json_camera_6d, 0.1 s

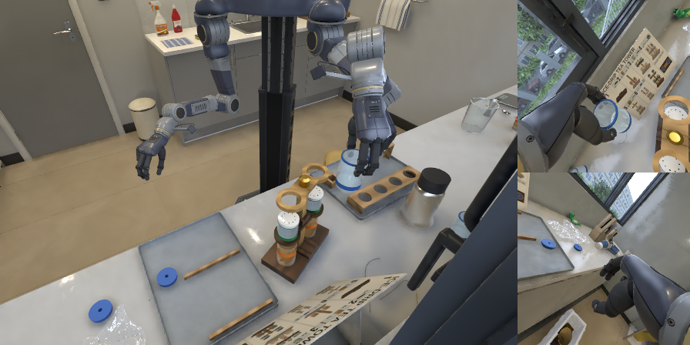R -372 5 994, -16 94 29, -38 21 -90, 50, tips 15 14 124, 24 80 125, 6 79 125, -10 40 66, -21 39 60. L 215 -24 625, 1 76 65, -10 -64 76, 50, tips 15 -12 124, 24 -78 125, 7 -76 125, -10 -42 56, -22 -41 51. Base. Camera 800, -1 -77 -64
{"right": {"position": [-0.372, 0.005, 0.994], "rotation": [0.912, 0.258, -0.319, -0.377, 0.215, -0.901], "gripper": 0.050, "thumb": [0.015, 0.014, 0.124], "index": [0.024, 0.080, 0.125], "middle": [0.006, 0.079, 0.125], "ring": [-0.010, 0.040, 0.066], "little": [-0.021, 0.039, 0.060]}, "left": {"position": [0.215, -0.024, 0.625], "rotation": [-0.995, 0.066, -0.069, -0.096, -0.642, 0.761], "gripper": 0.050, "thumb": [0.015, -0.012, 0.124], "index": [0.024, -0.078, 0.125], "middle": [0.007, -0.076, 0.125], "ring": [-0.010, -0.042, 0.056], "little": [-0.022, -0.041, 0.051]}, "base": [0.000, 0.000, 0.000]}

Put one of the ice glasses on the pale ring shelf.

{"right": {"position": [-0.372, 0.004, 0.994], "rotation": [0.912, 0.257, -0.320, -0.377, 0.214, -0.901], "gripper": 0.051, "thumb": [0.014, 0.013, 0.124], "index": [0.024, 0.080, 0.125], "middle": [0.005, 0.080, 0.125], "ring": [-0.010, 0.040, 0.066], "little": [-0.021, 0.039, 0.060]}, "left": {"position": [0.153, -0.027, 0.624], "rotation": [-1.000, -0.012, 0.024, 0.026, -0.647, 0.762], "gripper": 0.036, "thumb": [0.018, -0.035, 0.120], "index": [0.023, -0.065, 0.123], "middle": [0.006, -0.066, 0.123], "ring": [-0.010, -0.042, 0.056], "little": [-0.021, -0.041, 0.052]}, "base": [0.000, 0.000, 0.000]}
